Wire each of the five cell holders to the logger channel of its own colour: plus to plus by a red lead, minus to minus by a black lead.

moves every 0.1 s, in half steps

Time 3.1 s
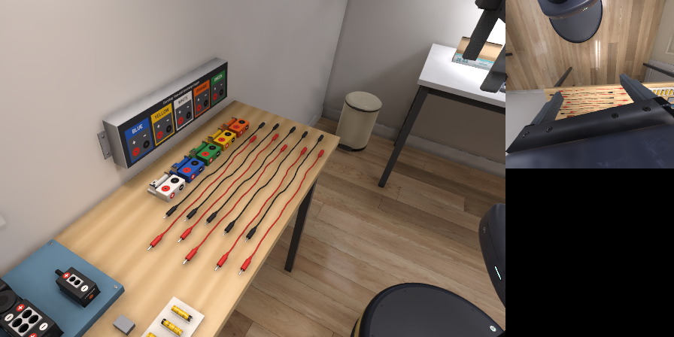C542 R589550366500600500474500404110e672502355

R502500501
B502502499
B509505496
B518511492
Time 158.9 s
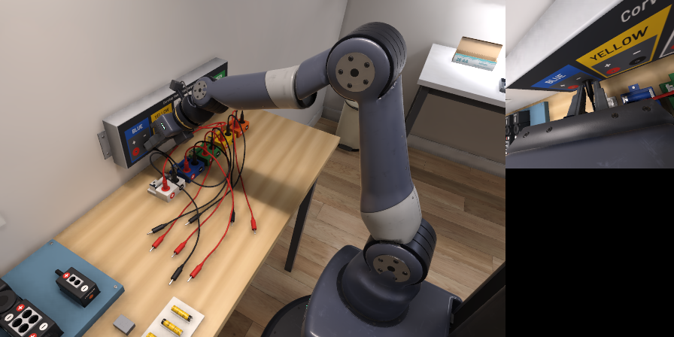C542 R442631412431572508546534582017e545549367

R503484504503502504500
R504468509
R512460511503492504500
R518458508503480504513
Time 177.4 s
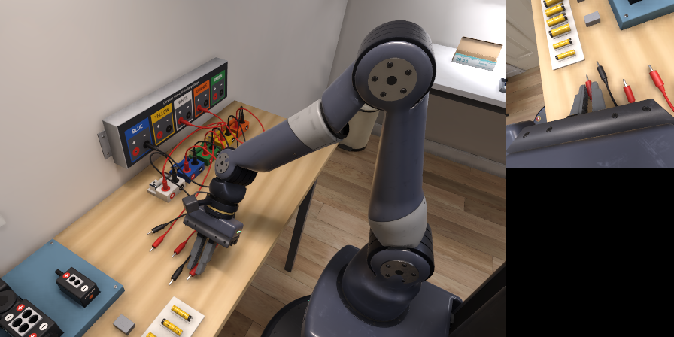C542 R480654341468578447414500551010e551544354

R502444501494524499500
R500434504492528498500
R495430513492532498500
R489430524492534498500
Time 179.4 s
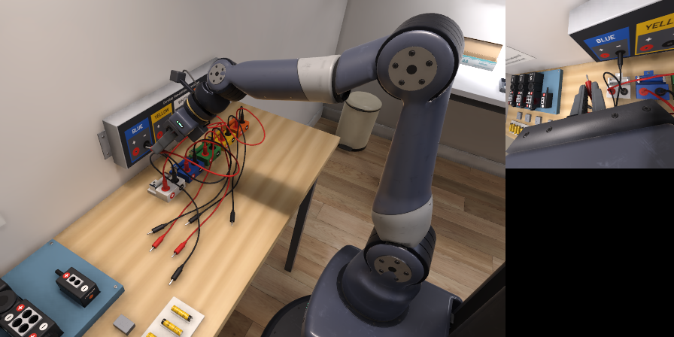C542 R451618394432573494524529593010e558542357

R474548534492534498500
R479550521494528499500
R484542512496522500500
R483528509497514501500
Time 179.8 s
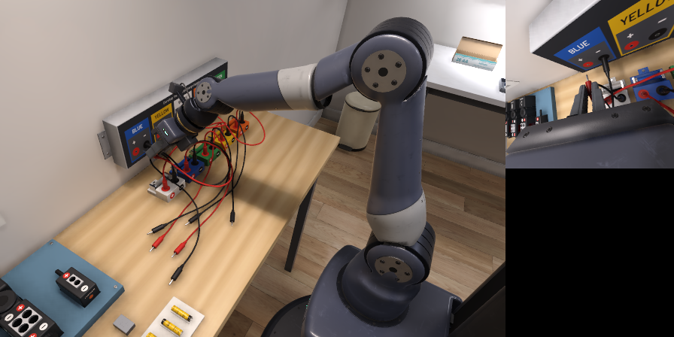C542 R446629400433574505544533584010e551545360

R483514509
R489504508
R495500504
R498498503
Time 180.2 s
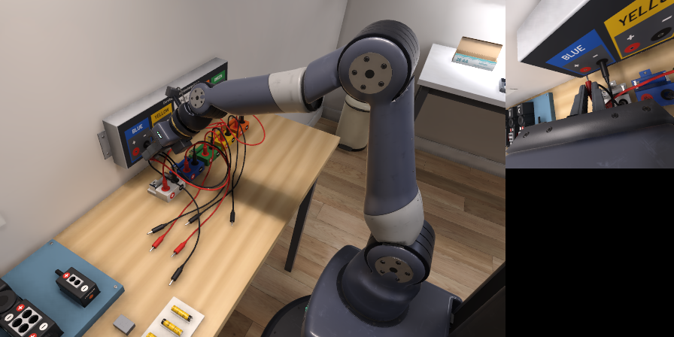C542 R443631401433574506546534582010e548547362

R499498502
hold
hold
R496500503500502500500
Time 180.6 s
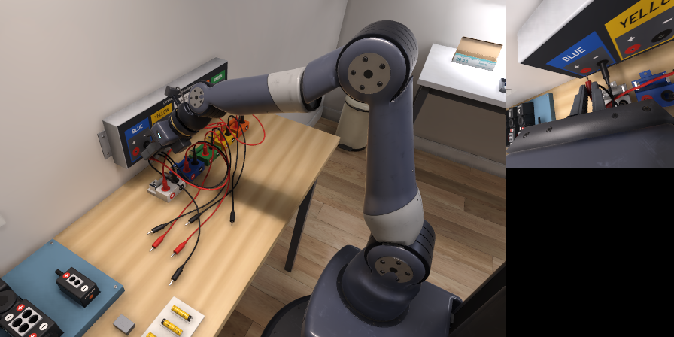C542 R443631402433574507546534582010e547547362

R491500504
R488500505
R490500506
R492498507
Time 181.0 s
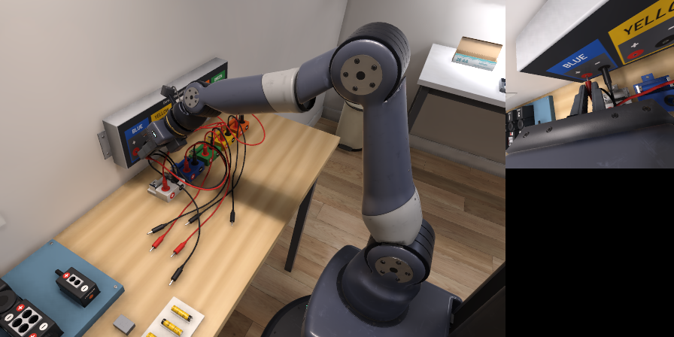C542 R440631403433574507546534582010e545548363

R492498507500500500500
R486498508
R482498511
R482498511
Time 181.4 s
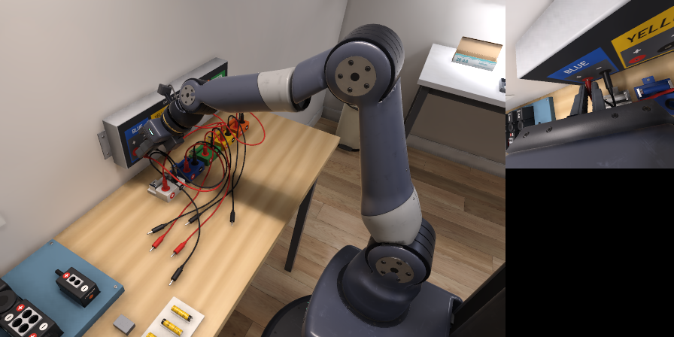C542 R439631404434575506546534582010e543549364

R479498513
R479498513
hold
R490498506
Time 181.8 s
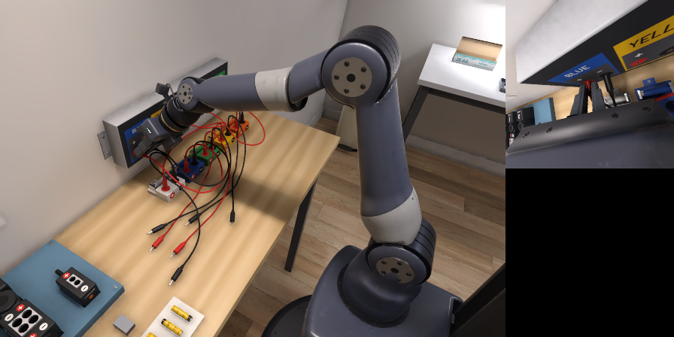C542 R438631404435576506546534582010e542550365

R496498503
R499498502
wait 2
R502498501500500500500
hold
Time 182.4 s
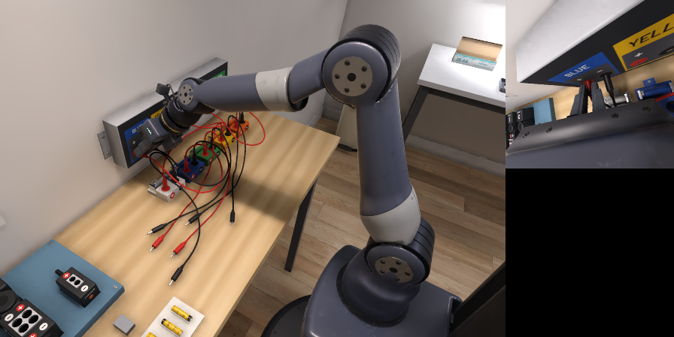C542 R438631404434575506546534582010e543549364

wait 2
R502500501500500500510
R502500501500500500507
hold
R501498498
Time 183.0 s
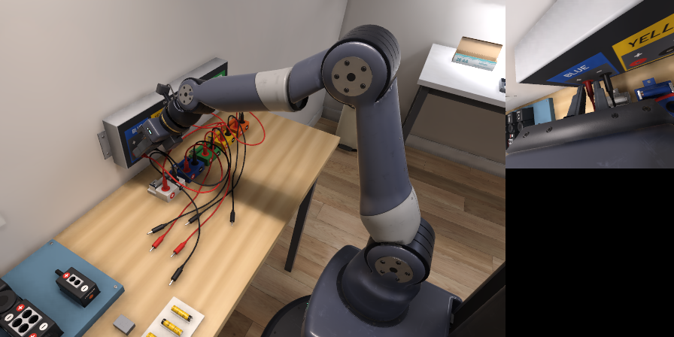C542 R438631404434575506546534582017e543549364

R502492501
R503478506501500503500
R506466510503498504500
R513462510503488502500
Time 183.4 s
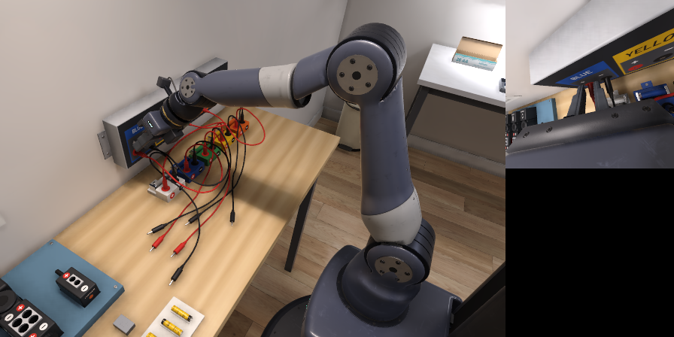C542 R438626406433574506544533583017e545548364

R522466506503478502513
R532472500503472502500
R542480491505468503500
R545488486505464503500
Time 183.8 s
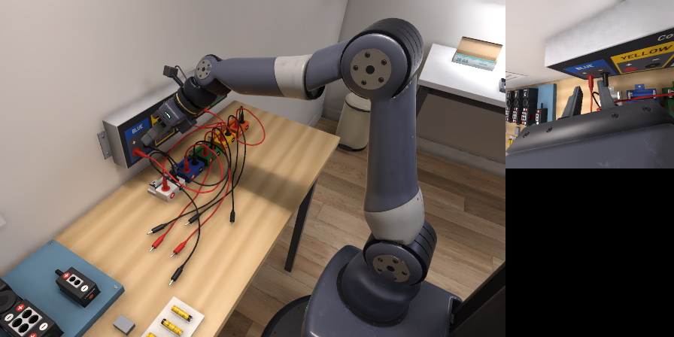C542 R446621405432573493524531592030e550546364

R545496482505464503500
R546502480507464504500
R544506479507464504500
R543506481505464503500
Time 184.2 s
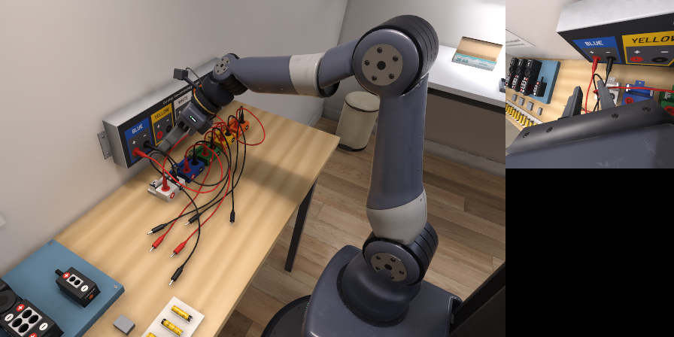C542 R455621401433571478497527596030e554545365

R541508480505464503500
R542510478505464503500
R544510479505464503500
R541508480504466505500
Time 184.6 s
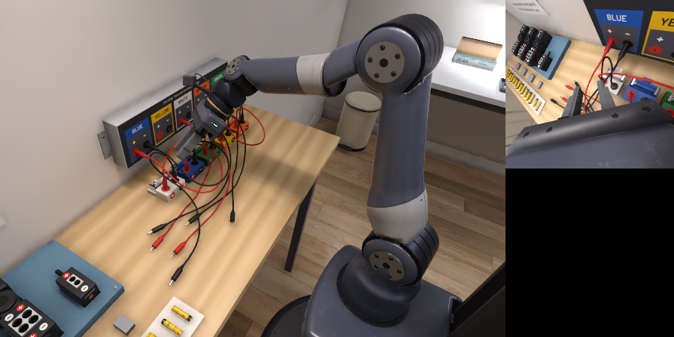C542 R464623396439571464470522593030e556545366

R542508478505466503500
R542510478505464503500
R541508480505464503500
R543508481507464504500
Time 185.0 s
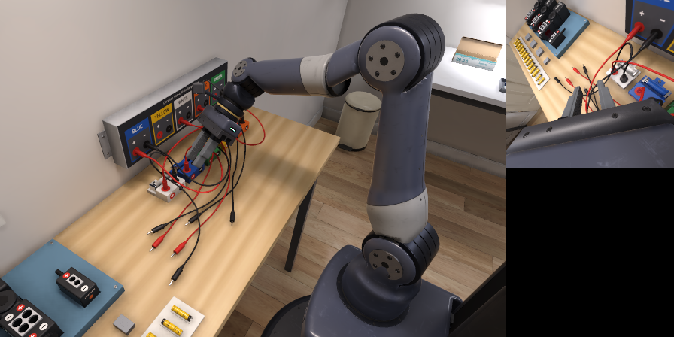C542 R473625391449571452446517582030e557545367

R542508478507464504500
R542510478505464503500
R542510478505464503500
R542510478505466503500
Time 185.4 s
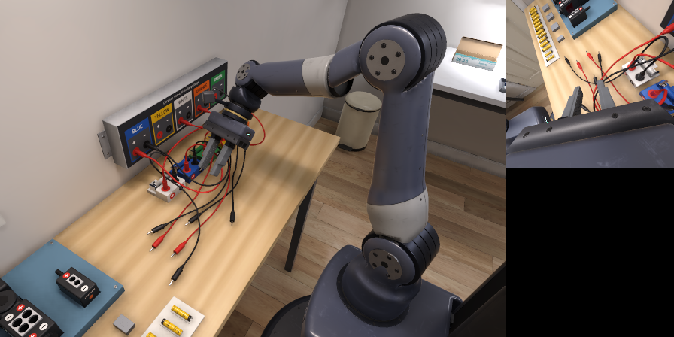C542 R482628386461572443425511565030e557545367

R542512478505466503500
R541516480505464503500
R538520482505464503500
R535526483505464503500
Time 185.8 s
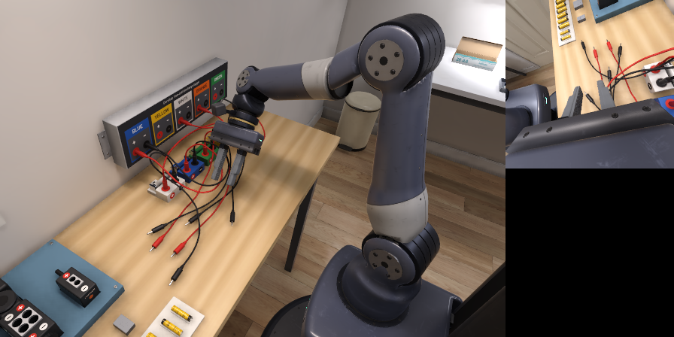C542 R491632382475574437410507543030e557545367

R532530484507464504500
R528534486507464504500
R522538489505464503500
R513544493505464503500
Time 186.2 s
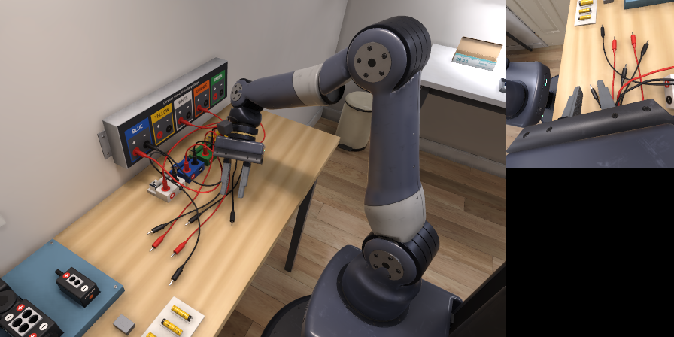C542 R496640379491576436402502517030e553547369

R508542498505468503500
R505536498505474503500
R503530499505480503500
R500526500
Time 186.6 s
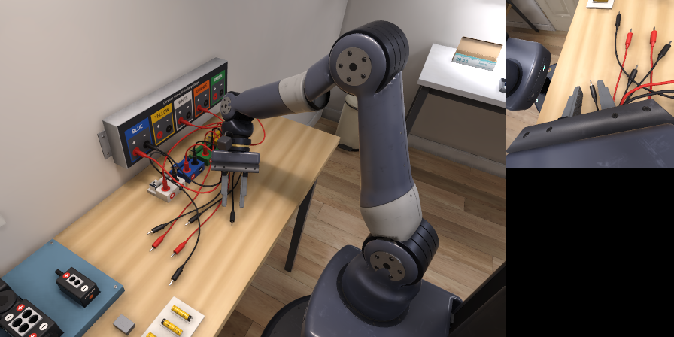C542 R497648379500578438400500499030e548550372

R500520500500496500500
R502514501
R500508500
hold
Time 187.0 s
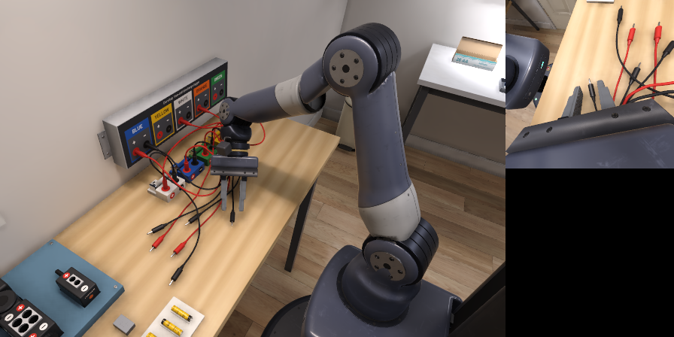C542 R497651379501578437400500498030e546551374

R503500499
hold
hold
hold
R501510498503502499487
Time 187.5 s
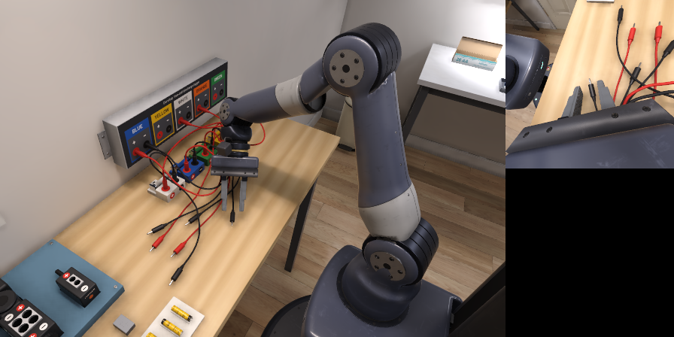C542 R497651379501578438400500499030e546551374

R503520499504504500500
R502522501
R502518501
R502514501
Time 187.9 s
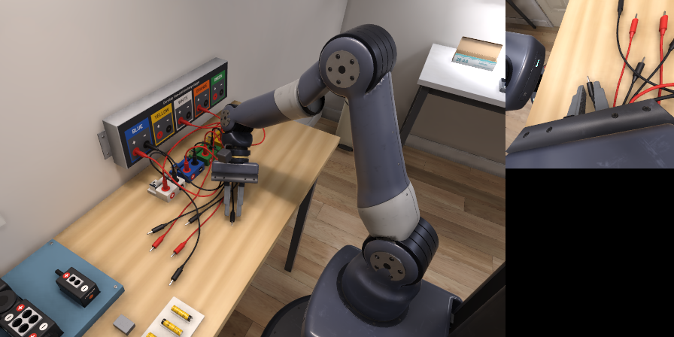C542 R497656379500579439400500500017e545552375

R502510501
R500506500
hold
R501500498
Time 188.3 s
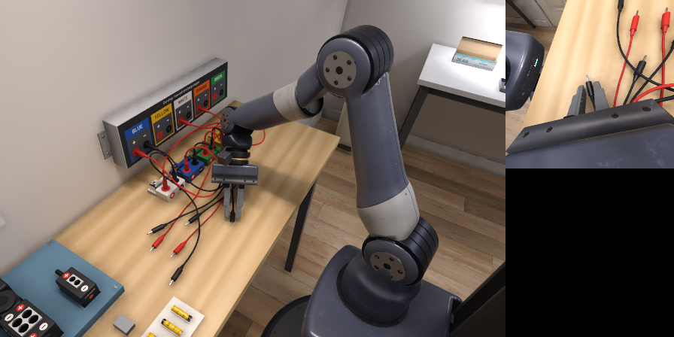C542 R497657379500579439400500500017e544552375

R503500499500500500483
hold
hold
hold
R500498500
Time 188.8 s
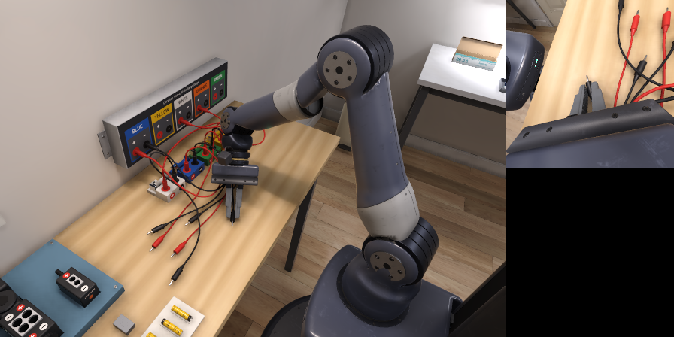C542 R497657379500579439400500500010e544552375

R500486500500502500500
R500472500500508500500
R503458499500516500500
R503448499500524500500
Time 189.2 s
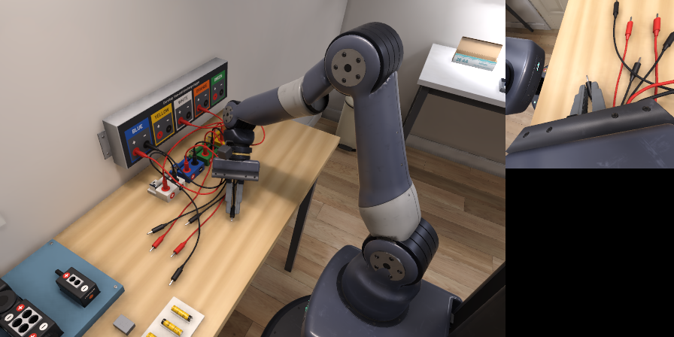C542 R497652379496579439400500506010e548550373

R501436503499532502500
R500430512499536502500
R499432522500536500500
R495440534500536500500
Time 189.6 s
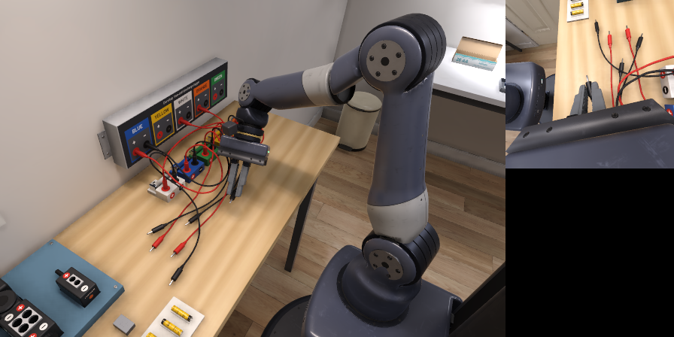C542 R497638382481579442405500532010e558544366

R492448546500538500500
R494458556500538500500
R493470562500536500500
R490478568500536500500
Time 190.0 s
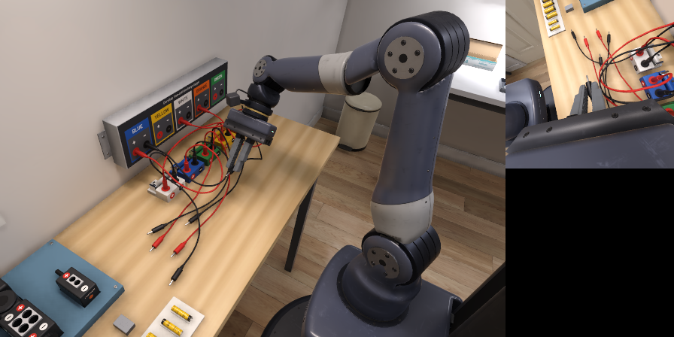C542 R495628393465579450418500557010e563543365

R490484570500538500500
R490486570500538500500
R490486570502536501500
R490486570502536501500
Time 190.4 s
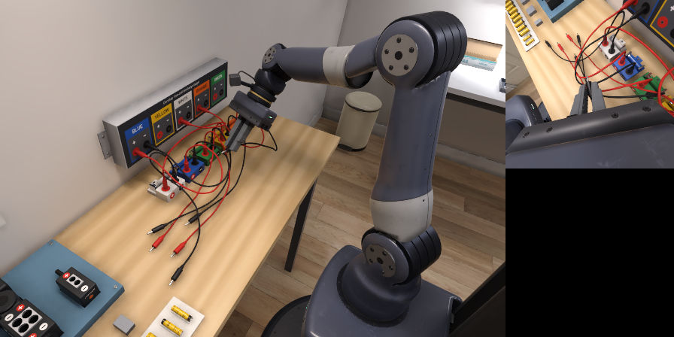C542 R493625409453579461437501578010e564544368

R491486569502538501500
R491486569500538500500
R490486568500536500500
R490486570502538501500
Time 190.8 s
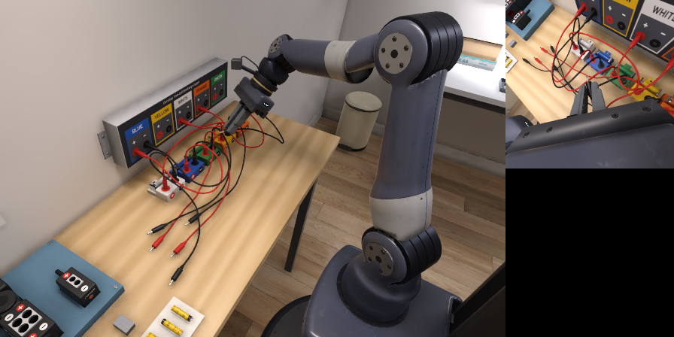C542 R490622424444579476461501592010e564544371

R490484570502538501500
R490484570500538500500
R491486569500536500500
R491486569502536501500
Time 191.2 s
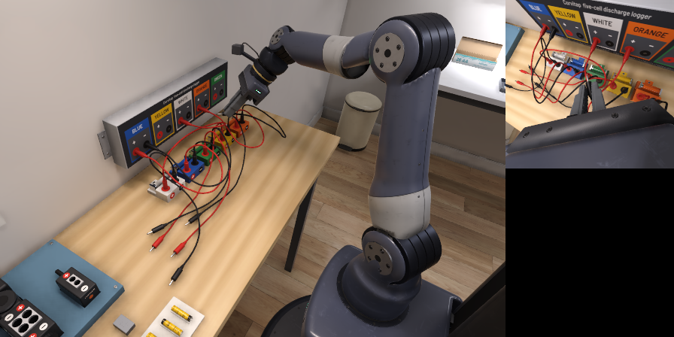C542 R488619440439579492489501599010e563546374

R489488569502538501500
R489492569502538501500
R488498567502536501500
R487510564500538500500
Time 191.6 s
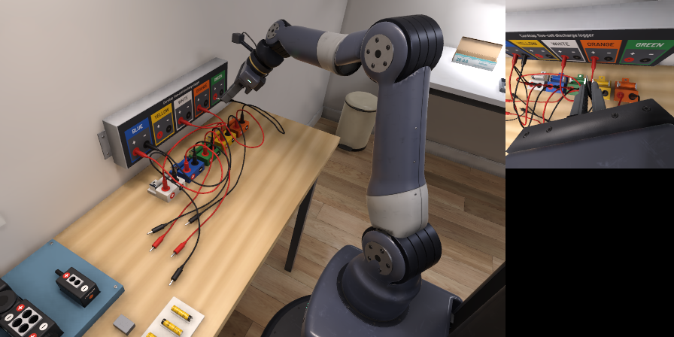C542 R486617455439579510517500599010e561548378

R486534549500538500500
R484550532502536501500
R486550517502530501500
R485540510500524500500
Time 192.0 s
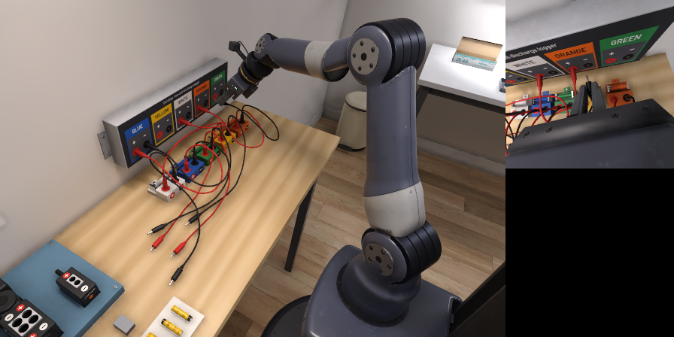C542 R482627464444579526542500591010e557550382

R483526509500514500500
R482514508500506500500
R487506507
R494500503
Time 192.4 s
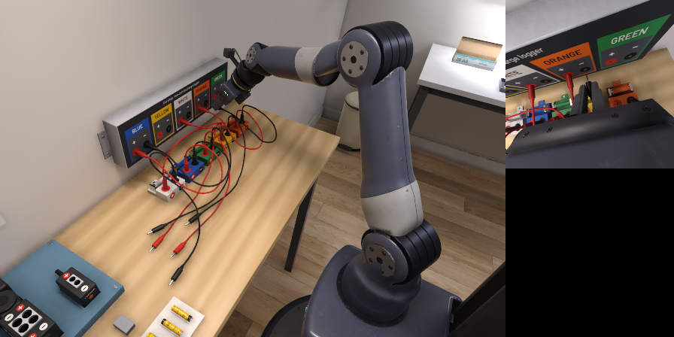C542 R478631466446579530549500587010e554552383

R497498501
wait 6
R501498498
hold
hold
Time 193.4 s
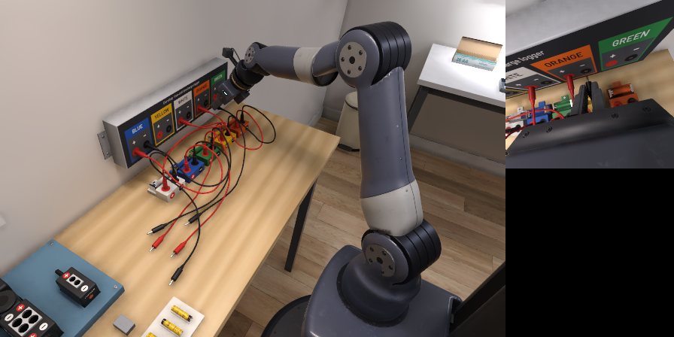C542 R478631466446579529549500587010e554552384

R496500503
R493500505
R490498506
R491496504
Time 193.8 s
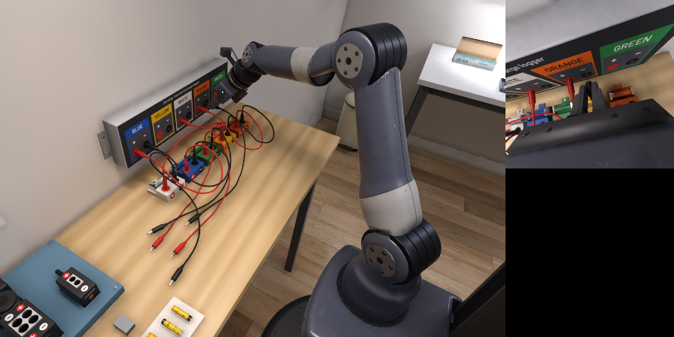C542 R476631467446579529549501587010e552553385

R491498504
R490498506502500501500
R487500507
R483500509
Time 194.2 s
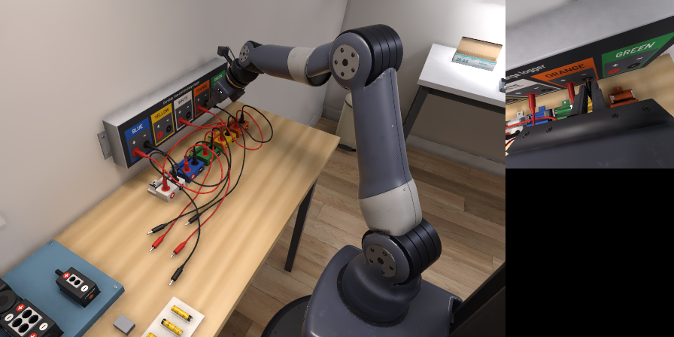C542 R474631468447579530549500587010e551554386

R481498510
R477500512
R477500512
hold
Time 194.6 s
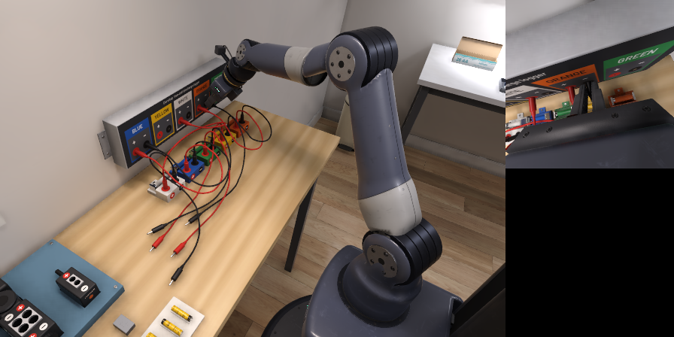C542 R473631469448580529549500587010e550556387

R491500504
R497500501
R500500500
hold
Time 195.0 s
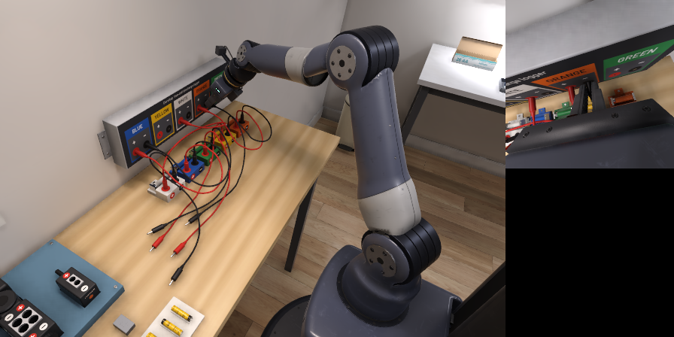C542 R473631469447579530549500587010e550555387

hold
R500498500500500500500
hold
hold
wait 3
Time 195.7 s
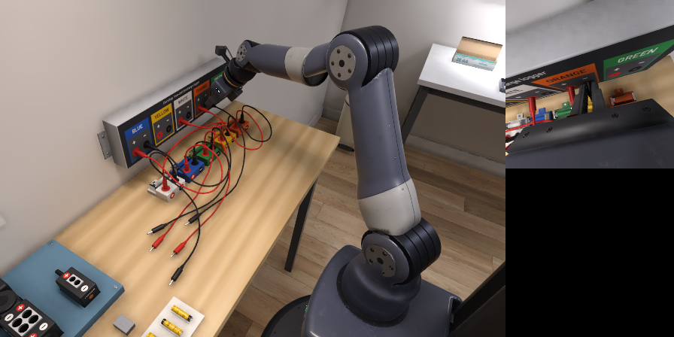C542 R473631469447579530549500587010e550555387

hold
hold
R501498498500500500510
R501498498500500500507
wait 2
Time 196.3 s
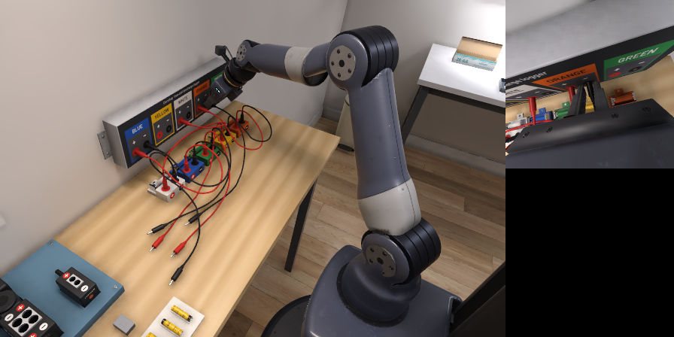C542 R473631469447579530549500587017e550555386

R503496499
R500482500
R499466497501498503513
R498452478501490503500
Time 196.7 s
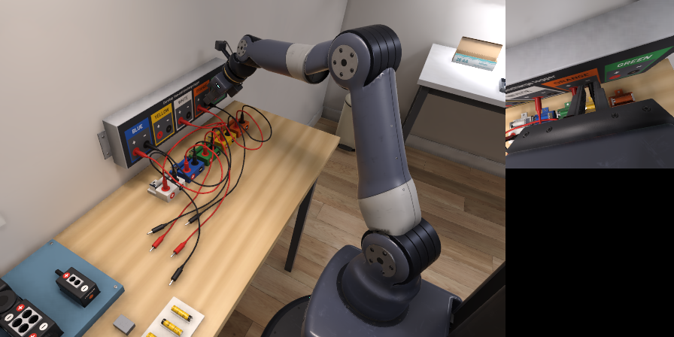C542 R473626468446579529547500588022e551554386

R500448454500480500500
R499466424500472500500
R500486402500466500500
R500498390500462500500
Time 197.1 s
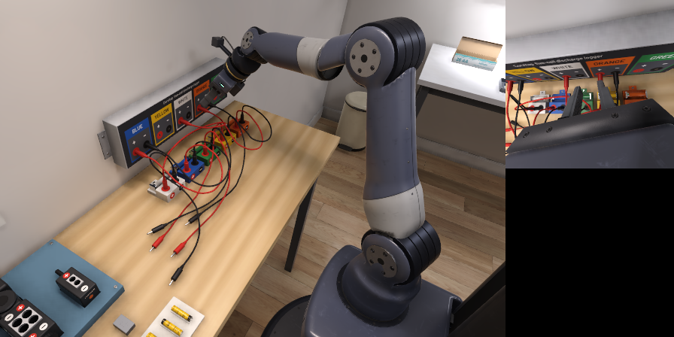C542 R472620450441579517527500596030e555549378

R497506391500462500500
R497510391498462499500
R498510389498462499500
R500508390500464500500
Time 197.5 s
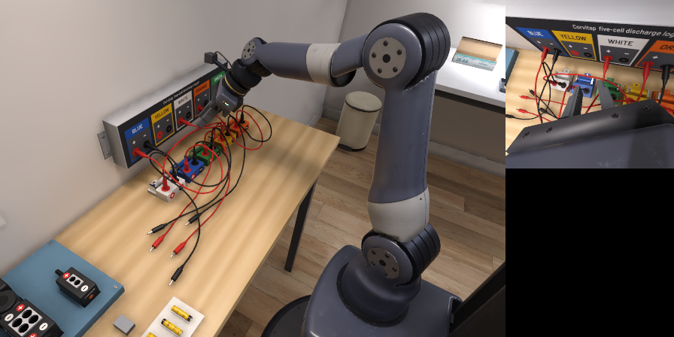C542 R472622426438579499499500600030e559545369

R500508390500464500500
R499508392498462499500
R498508393497462501500
R498508393499464502500
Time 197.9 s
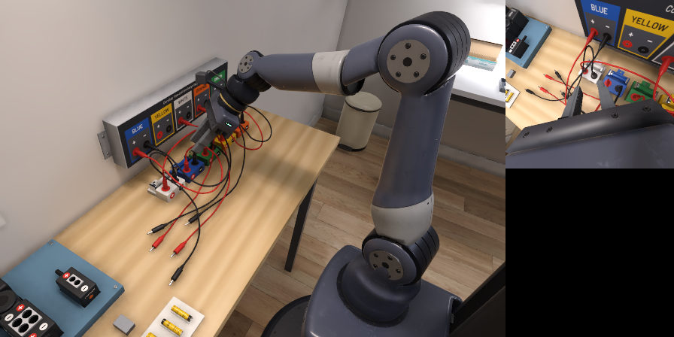C542 R471624402441579482471500596030e562542361

R499508392500464500500
R501510393498464499500
R500508394498464499500
R498508393498462499500
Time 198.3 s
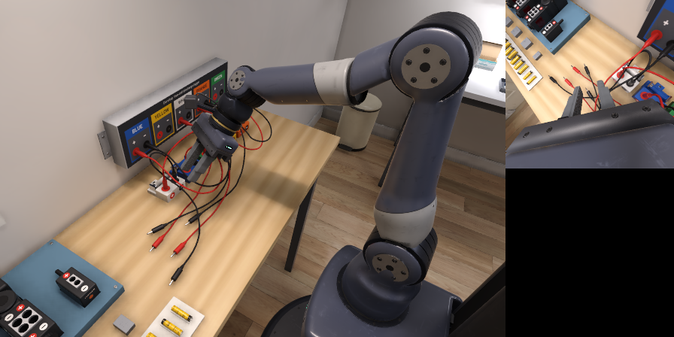C542 R471626378448579467446500584030e563541356

R498508393500462500500
R499508396499464502500
R498508393499464502500
R499516396498464499500
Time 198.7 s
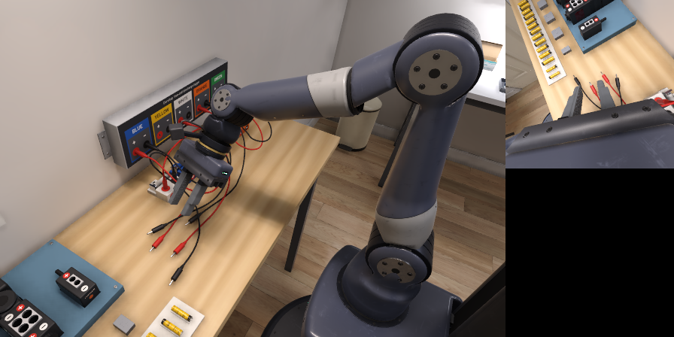C542 R470628355459579454425500566030e562541352

R500530402498464499500
R499554419500464500500
R500570443500466500500
R501572470497472501500
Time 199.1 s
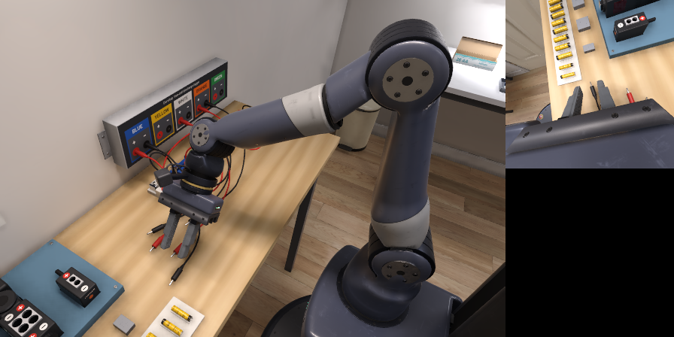C542 R470641339473579445410500544030e553543352

R501564489497478501500
R501544498500488500500
R502528501
R502516501
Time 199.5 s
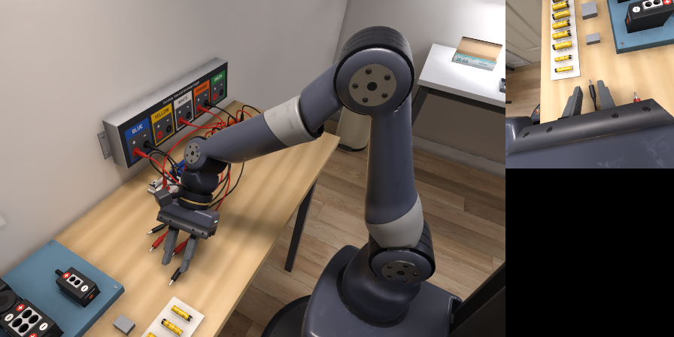C542 R470650338477578442407500537030e544547354

R502510501
R502504501
hold
R502500501
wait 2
